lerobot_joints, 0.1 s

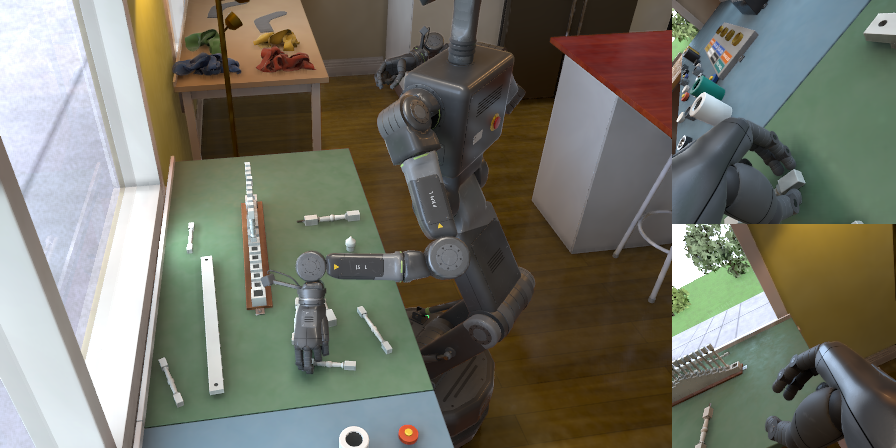R joints 1 52 16 105 111 -76 13, 370 -293 1077, -22 84 -50, 97 25 0, 24, tips 15 27 124, 24 66 125, 6 66 125, -10 40 66, -22 39 59. L joints -43 19 51 110 5 -91 84, -6 620 818, -6 -4 -100, 52 -85 0, 21, tips 15 -30 123, 24 -65 125, 6 -67 125, -10 -40 65, -21 -39 59. Torso joints 377. Base. Camera -608 1332 1893, 48 -65 -59, -81 -59 0
{"right_j1.pos": 0.5, "right_j2.pos": 51.5, "right_j3.pos": 16.3, "right_j4.pos": 104.7, "right_j5.pos": 110.6, "right_j6.pos": -75.5, "right_j7.pos": 13.4, "right_grip.pos": 25, "right_thumb_x.pos": 14.8, "right_thumb_y.pos": 27.1, "right_thumb_z.pos": 124.2, "right_index_x.pos": 23.7, "right_index_y.pos": 66.4, "right_index_z.pos": 125.2, "right_middle_x.pos": 6.3, "right_middle_y.pos": 66.3, "right_middle_z.pos": 125.1, "right_ring_x.pos": -9.7, "right_ring_y.pos": 40.0, "right_ring_z.pos": 66.0, "right_little_x.pos": -21.6, "right_little_y.pos": 39.1, "right_little_z.pos": 59.2, "left_j1.pos": -43.0, "left_j2.pos": 18.9, "left_j3.pos": 50.9, "left_j4.pos": 110.0, "left_j5.pos": 5.5, "left_j6.pos": -91.1, "left_j7.pos": 84.1, "left_grip.pos": 22, "left_thumb_x.pos": 15.3, "left_thumb_y.pos": -30.0, "left_thumb_z.pos": 123.4, "left_index_x.pos": 23.5, "left_index_y.pos": -65.2, "left_index_z.pos": 125.2, "left_middle_x.pos": 5.9, "left_middle_y.pos": -67.3, "left_middle_z.pos": 124.7, "left_ring_x.pos": -10.0, "left_ring_y.pos": -40.3, "left_ring_z.pos": 64.9, "left_little_x.pos": -21.2, "left_little_y.pos": -39.2, "left_little_z.pos": 58.7, "t1.pos": 376.8, "forward.pos": 0.0, "left.pos": 0.0, "turn_left.pos": 0.0}

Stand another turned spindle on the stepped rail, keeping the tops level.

{"right_j1.pos": 0.5, "right_j2.pos": 51.5, "right_j3.pos": 16.3, "right_j4.pos": 104.7, "right_j5.pos": 110.6, "right_j6.pos": -75.5, "right_j7.pos": 13.4, "right_grip.pos": 25, "right_thumb_x.pos": 15.5, "right_thumb_y.pos": 26.5, "right_thumb_z.pos": 124.3, "right_index_x.pos": 23.7, "right_index_y.pos": 66.5, "right_index_z.pos": 125.2, "right_middle_x.pos": 6.3, "right_middle_y.pos": 66.6, "right_middle_z.pos": 125.2, "right_ring_x.pos": -9.8, "right_ring_y.pos": 40.0, "right_ring_z.pos": 66.2, "right_little_x.pos": -21.3, "right_little_y.pos": 39.1, "right_little_z.pos": 58.5, "left_j1.pos": -42.8, "left_j2.pos": 18.9, "left_j3.pos": 50.8, "left_j4.pos": 109.7, "left_j5.pos": 5.3, "left_j6.pos": -90.9, "left_j7.pos": 84.1, "left_grip.pos": 27, "left_thumb_x.pos": 15.3, "left_thumb_y.pos": -26.9, "left_thumb_z.pos": 124.1, "left_index_x.pos": 23.5, "left_index_y.pos": -66.5, "left_index_z.pos": 125.5, "left_middle_x.pos": 6.2, "left_middle_y.pos": -66.8, "left_middle_z.pos": 124.7, "left_ring_x.pos": -10.0, "left_ring_y.pos": -40.4, "left_ring_z.pos": 65.7, "left_little_x.pos": -20.7, "left_little_y.pos": -38.7, "left_little_z.pos": 59.2, "t1.pos": 376.8, "forward.pos": 0.0, "left.pos": 0.0, "turn_left.pos": 0.0}
